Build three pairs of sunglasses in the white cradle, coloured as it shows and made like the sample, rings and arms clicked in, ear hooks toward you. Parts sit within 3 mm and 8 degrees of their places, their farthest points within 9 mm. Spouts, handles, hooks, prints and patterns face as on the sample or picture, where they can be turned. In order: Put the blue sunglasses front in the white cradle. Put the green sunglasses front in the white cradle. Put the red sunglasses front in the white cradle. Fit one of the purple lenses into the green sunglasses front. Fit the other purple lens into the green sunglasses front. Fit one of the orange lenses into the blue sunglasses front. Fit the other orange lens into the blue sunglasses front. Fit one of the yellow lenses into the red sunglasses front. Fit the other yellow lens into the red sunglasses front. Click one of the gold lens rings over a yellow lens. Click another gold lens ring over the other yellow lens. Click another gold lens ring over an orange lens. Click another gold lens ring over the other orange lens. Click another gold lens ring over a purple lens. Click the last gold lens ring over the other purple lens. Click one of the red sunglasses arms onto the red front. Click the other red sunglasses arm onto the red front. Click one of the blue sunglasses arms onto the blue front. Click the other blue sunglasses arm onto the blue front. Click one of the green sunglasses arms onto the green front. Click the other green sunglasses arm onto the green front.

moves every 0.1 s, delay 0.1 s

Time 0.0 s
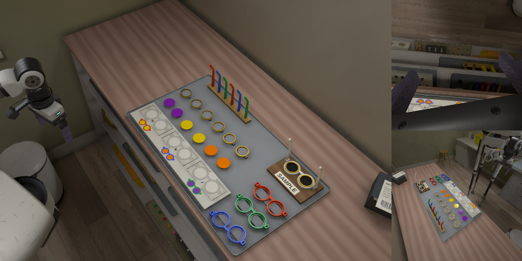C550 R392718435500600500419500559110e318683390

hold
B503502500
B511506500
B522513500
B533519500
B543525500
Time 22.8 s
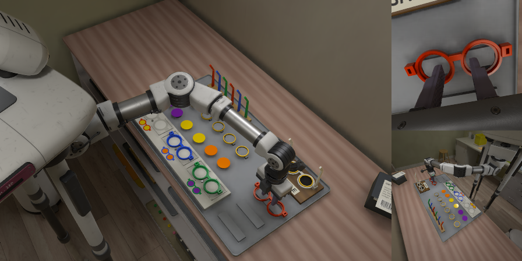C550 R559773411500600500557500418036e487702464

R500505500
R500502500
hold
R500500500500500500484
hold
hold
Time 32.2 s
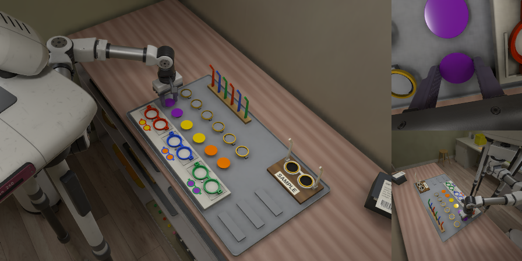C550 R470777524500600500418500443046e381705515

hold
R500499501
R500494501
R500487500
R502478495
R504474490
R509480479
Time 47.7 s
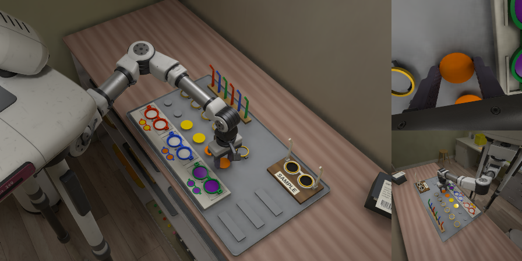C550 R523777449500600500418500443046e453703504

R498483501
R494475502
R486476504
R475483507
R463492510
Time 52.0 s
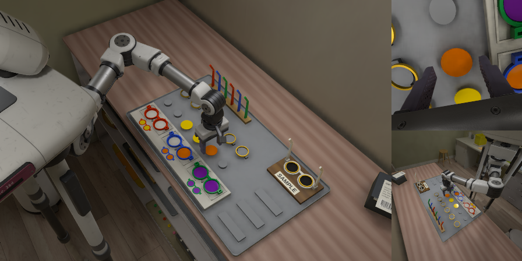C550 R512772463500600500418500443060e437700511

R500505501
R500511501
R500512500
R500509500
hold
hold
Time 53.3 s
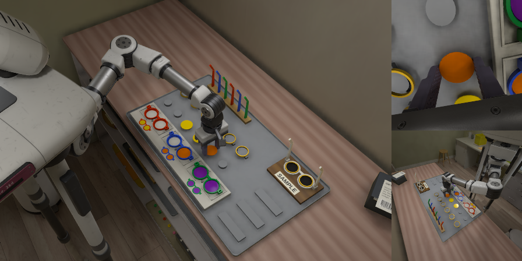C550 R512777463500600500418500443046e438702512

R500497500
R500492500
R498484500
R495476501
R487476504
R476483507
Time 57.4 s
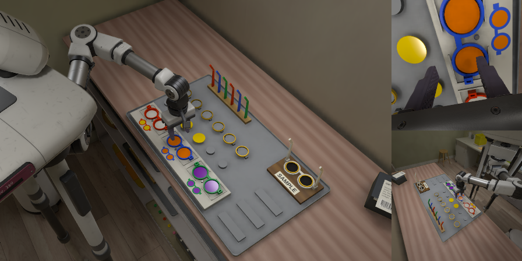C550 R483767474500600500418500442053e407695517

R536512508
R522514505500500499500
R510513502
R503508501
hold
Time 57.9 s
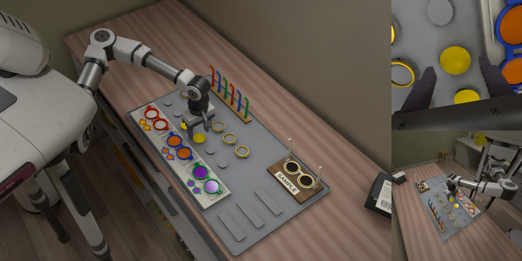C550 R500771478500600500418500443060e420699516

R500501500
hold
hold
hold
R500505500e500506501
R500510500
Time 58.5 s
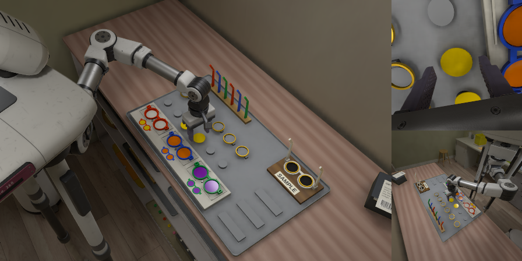C550 R501772478500600500418500443060e420699516

R500512500
R500509500
R500505500
hold
hold
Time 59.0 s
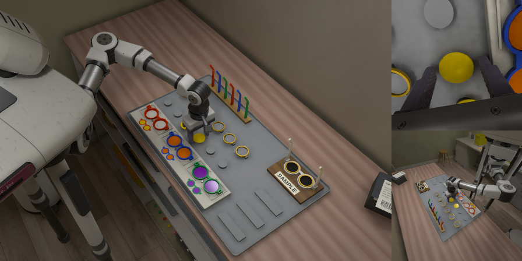C550 R500777478500600500418500443060e421702517

R500500500500500500484
hold
hold
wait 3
R500499500
R500493500
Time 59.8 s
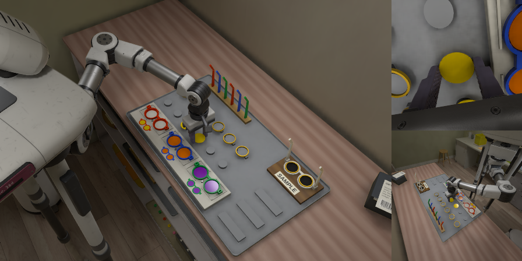C550 R500777478500600500418500443046e421703517

R499486500
R496478502
R490474504
R478480509
R466489514
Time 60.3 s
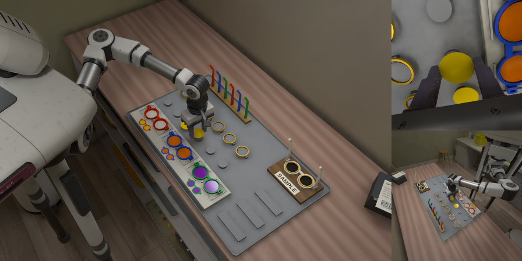C550 R499769479500600500418500443046e418698516

R456496519
R450499521
R448500521
R450501520
R459503517
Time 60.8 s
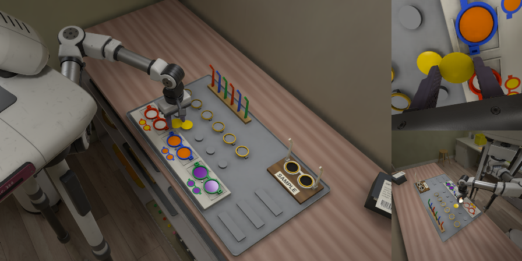C550 R477766488501600500418500443046e391696516

R470506512
R484509507
R493511503
hold
R500503500
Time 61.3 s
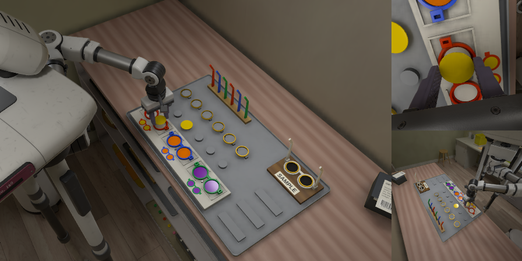C550 R463769493500600500418500443046e376698512

hold
hold
R500502500
R500504500
R500506500
R500506500
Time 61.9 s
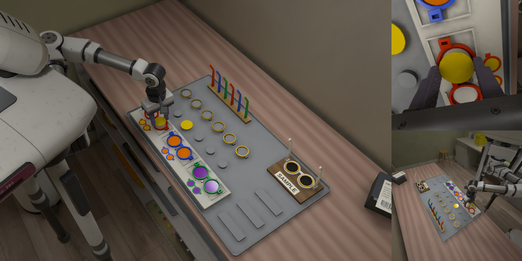C550 R463771493500600500418500443046e376698513

R500505500
R500503499500500500506
R500502500
R500501500
hold
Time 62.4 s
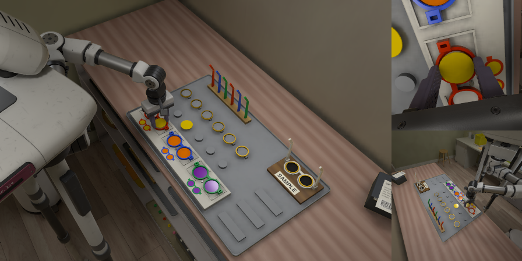C550 R463773493500600500418500443046e376699513

hold
hold
R500495500
R501489500
R505484500
R511484501
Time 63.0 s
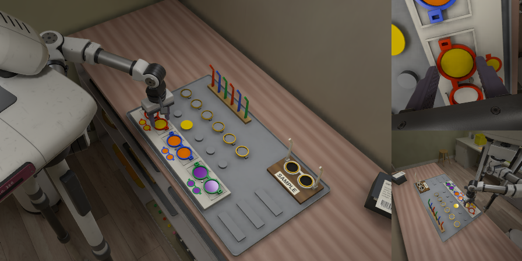C550 R463770493500600500418500443052e376698513

R522489501
R534495502500500500509
R542500501
R544503502
R537508501
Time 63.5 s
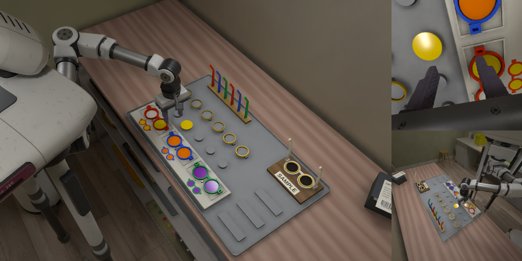C550 R478766494500600500418500443052e390696516

R527513501
R515514501
R506511501
R501506500
hold
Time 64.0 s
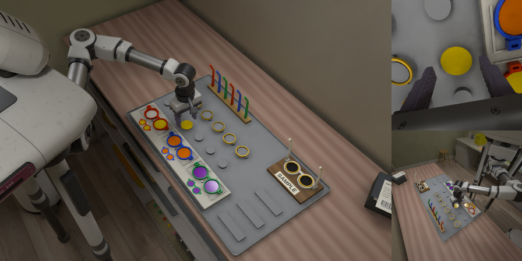C550 R488772494500600500418500443061e402700517

hold
R500500500
R500501500
R500506500e500506501
R500510500e502509501
R500511500
R500509500
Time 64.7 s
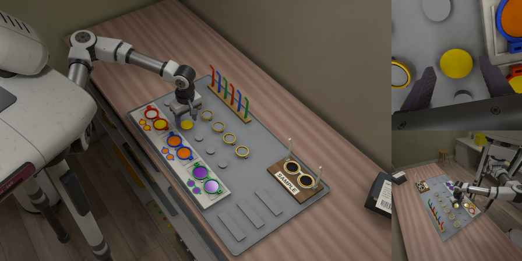C550 R488774494500600500418500443061e403702518

hold
hold
hold
R500500500500500500484
hold
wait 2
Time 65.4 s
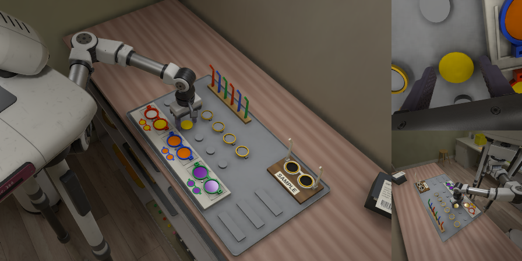C550 R488777494500600500418500443060e403703518

hold
R500500500500500500497
R500497500
R500491500
R498483501500500500496
R495476502500500500508
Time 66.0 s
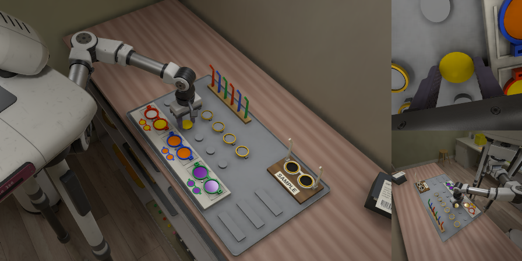C550 R488775494500600500418500443046e403702518

R486477505
R475484509
R463492514
R454497517
R450500518
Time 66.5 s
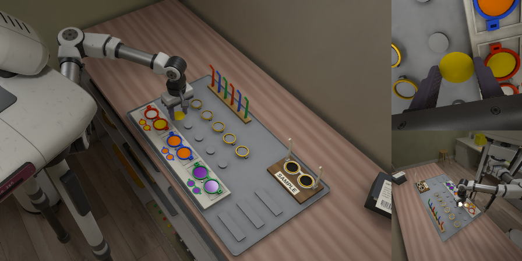C550 R479766498501600500418500443046e391697516

R450500518
R457502515500500501500
R467505512
R479509507
R490510504
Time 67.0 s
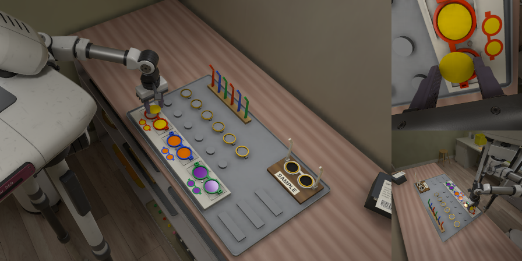C550 R456767506500600500418500443046e367698509

R497508501
hold
R500501500
hold
hold
R500502500
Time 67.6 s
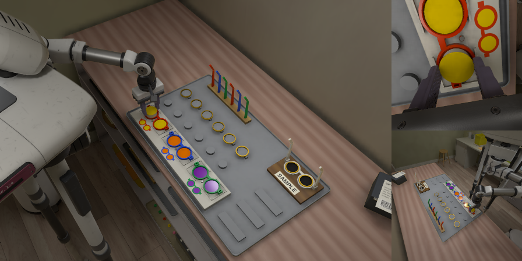C550 R453770507500600500418500443046e364699508

R500504501
R500506501
R500506500
R500505500
R500504500500500500510
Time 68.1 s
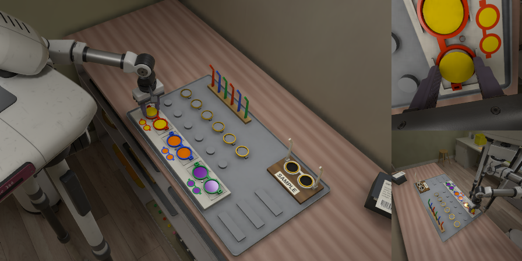C550 R453772507500600500418500443046e364700508

R500502500500500500506
hold
hold
hold
hold
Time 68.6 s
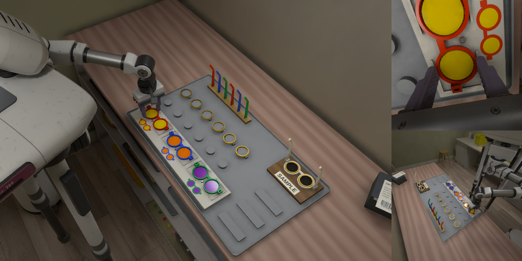C550 R453773507500600500418500443052e365700508

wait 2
R500494500
R501487501
R506483505
R512485511500500500509
R523491521
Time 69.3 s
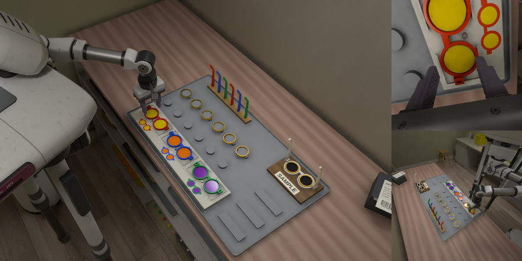C550 R455768508500600500418500443052e365698508

R532497530
R539500536
R542501539
R542500540
R541501539
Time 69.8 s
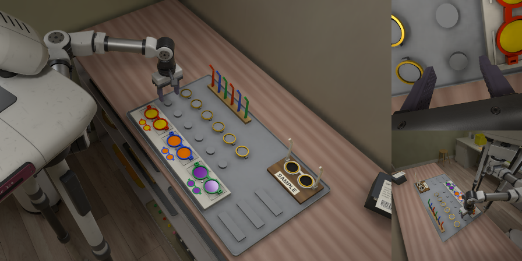C550 R473766525500600499418499443061e382699514

R535505532
R527510525
R515512515
R507511507
R502508502
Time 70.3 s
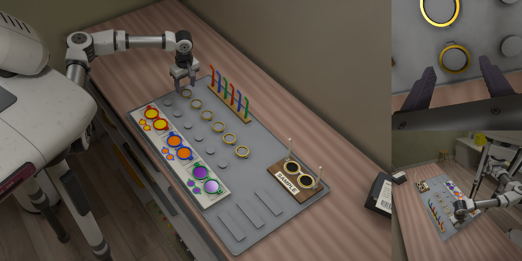C550 R486770538500600499418499443061e399703518

hold
hold
hold
R500505499
R500511498
R500512498
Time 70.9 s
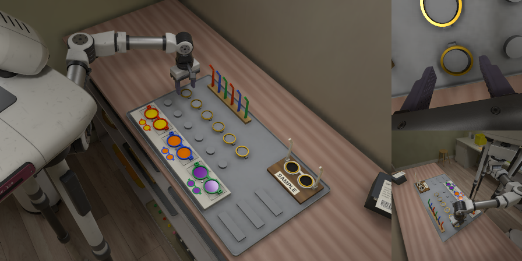C550 R487772538500600500418500443061e399704518

R501509500
hold
R500502500
hold
R499500500500500500484
hold
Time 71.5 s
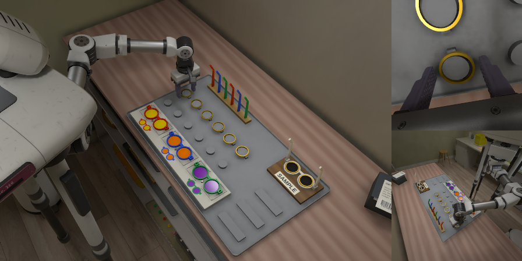C550 R487776538500600500418500443061e400706518

hold
hold
hold
hold
hold
hold
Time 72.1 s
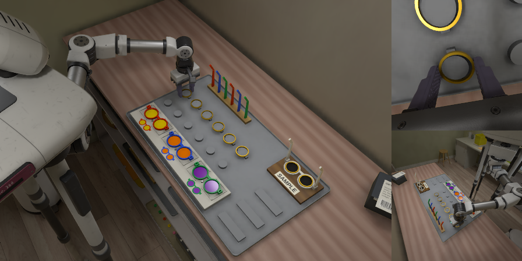C550 R487776538500600500418500443047e400706518

R500496500
R500490500
R497482497
R492475492
R483476484e478488496
R472486475e469493495
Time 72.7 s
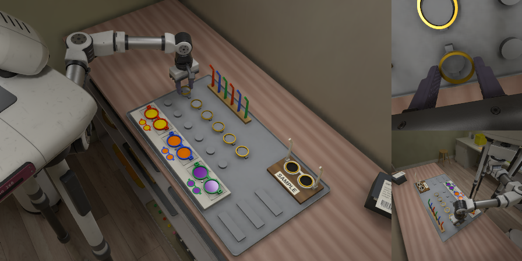C550 R485769536500600500418500443047e398702518

R463495466500500500500
R459499462
R457500460
R457500460
R461501464
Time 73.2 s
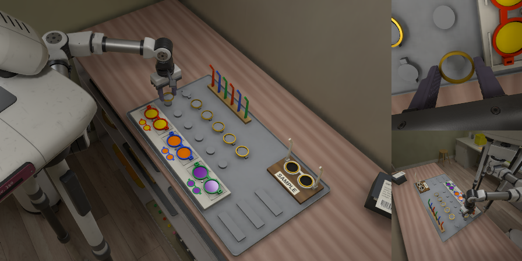C550 R467766520500600501418501443047e378699513

R469504472
R480508481
R490511490
R497510497
hold
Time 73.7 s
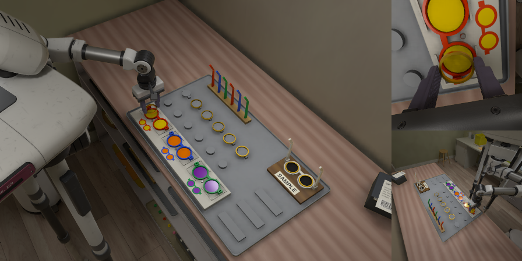C550 R453768507500600500418500443047e364698507

hold
hold
R500502500
R500505500
R500506500
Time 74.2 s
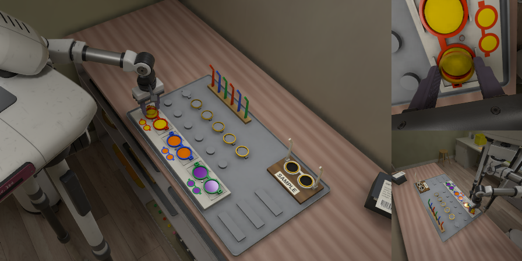C550 R453770507500600500418500443047e364699508

R500506500
R500505500
R500504500500500500505
hold
hold
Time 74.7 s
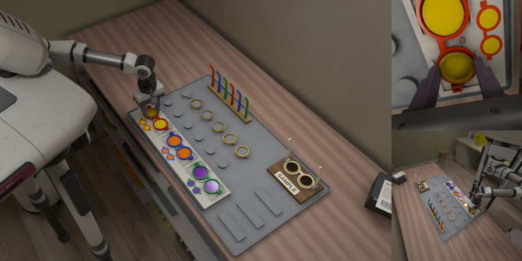C550 R453773507500600500418500443047e364700508

hold
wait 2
R500497500
R500495500500500500484
R500495500
hold
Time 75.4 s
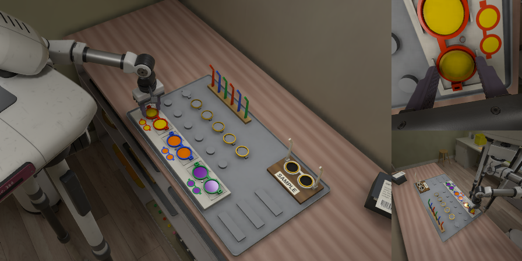C550 R453771507500600500418500443052e364700508

R500500500
hold
hold
hold
R500503500
R500506500
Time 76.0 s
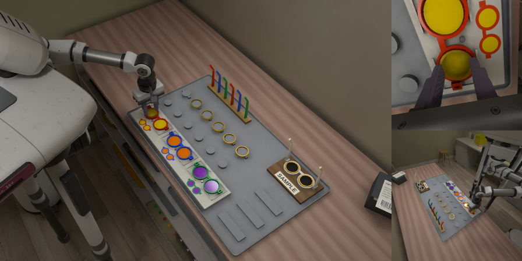C550 R453771507500600500418500443036e364700508

R500510500
R500512500
R500515500
R500517500
hold
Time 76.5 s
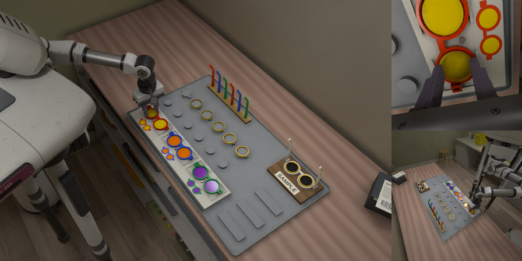C550 R453773507500600501418501443036e365700508

hold
R500507500
R500498500
R500492500
R501486500
R504483502
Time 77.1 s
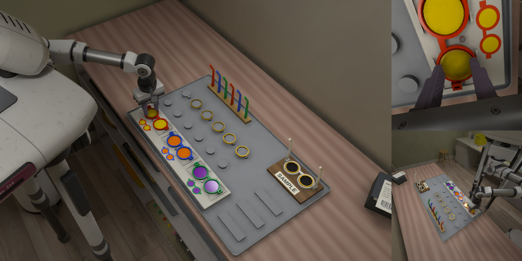C550 R453771507500600500418500443036e364700508

R511483504
R522489508
R532495511500500500525
R541500514
R547501516
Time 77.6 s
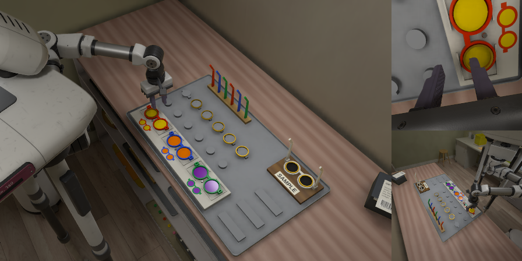C550 R464765510500600500418500443036e372697511

R550501517
R550500517
R549501517
R545503516
R536509513
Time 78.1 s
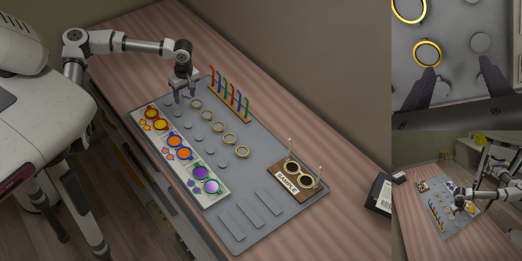C550 R489765519500600500418500443061e397699517

R525514509
R514515505
R506511502
R501506501
hold
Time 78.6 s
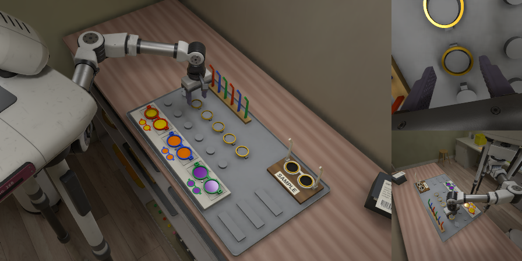C550 R498771522500600500418500443061e409703518

hold
hold
R499506500
R499511499
R499513499
R500509499
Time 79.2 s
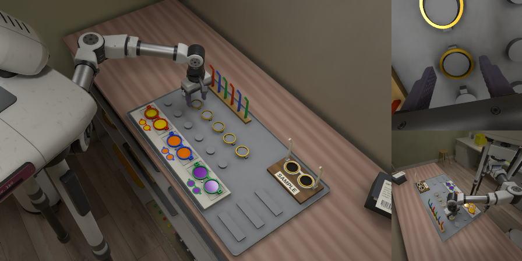C550 R498774522500600500418500443061e408704518

R500505500
hold
hold
R500500500500500500484
hold
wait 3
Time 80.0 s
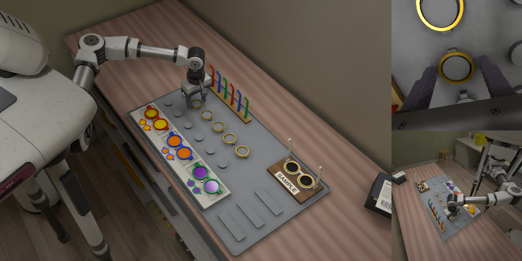C550 R498776522500600500418500443061e409705518

hold
R500499500
R500493500
R499486500
R494478496
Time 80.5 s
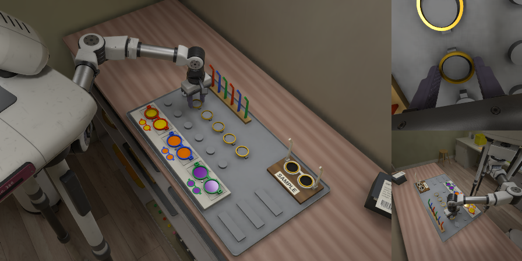C550 R498775522500600500418500443046e408705518

R487475489
R476481480
R466491472
R459498465e461496496
R456499462e459497494
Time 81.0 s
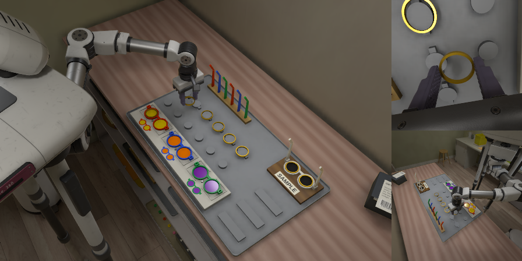C550 R489766515500600500418501443046e399698517

R455500462
R457500464
R464503469
R473506477
R485510487
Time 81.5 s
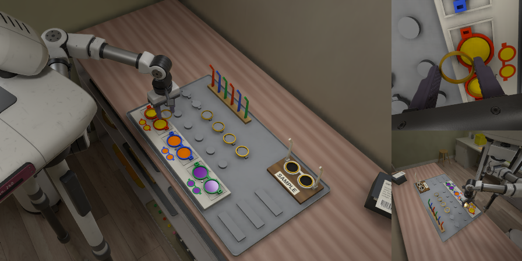C550 R467766497500600501418501443046e379696513

R494511494
hold
R499503499
hold
R500500500
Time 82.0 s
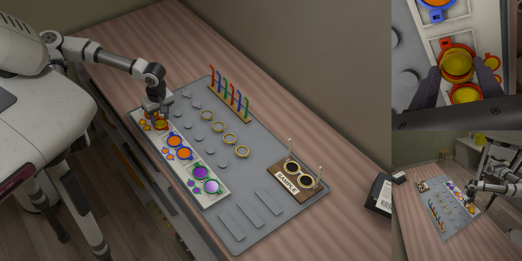C550 R463770493500600500418500443046e376698512

hold
R500502500
R499505499
R499507499
R500506500
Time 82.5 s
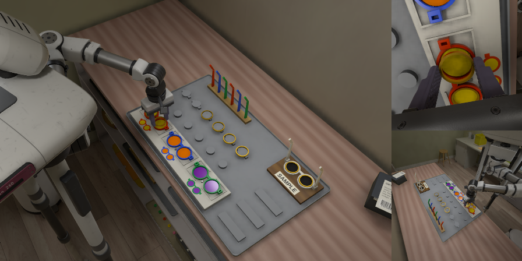C550 R463771493500600500418500443046e376698512

R500505500
R500504500500500500506
hold
hold
hold
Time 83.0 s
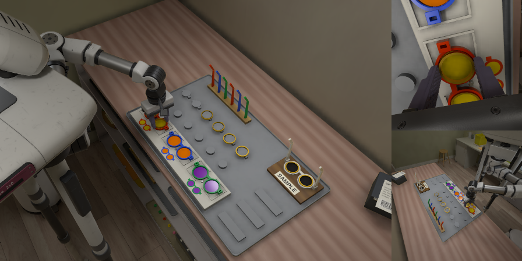C550 R463773493500600500418500443049e376699513

hold
hold
R500497500
R500494500500500500484
hold
hold
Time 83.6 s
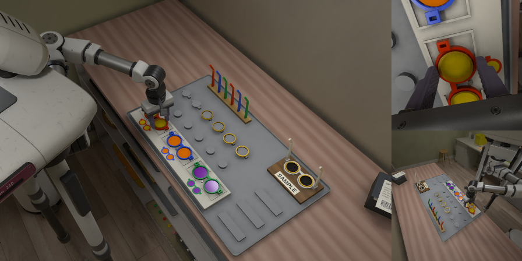C550 R463772493500600500418500443052e376699513

hold
hold
hold
hold
R500503500
R500506500
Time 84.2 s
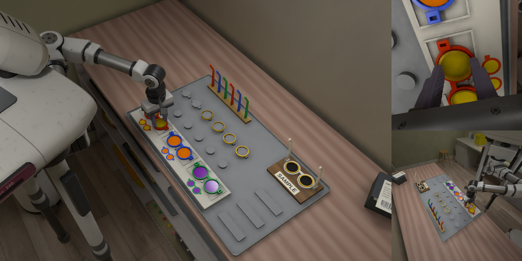C550 R463771493500600500418500443036e376698513

R500509500
R500512500
R500515500
R500517500
hold
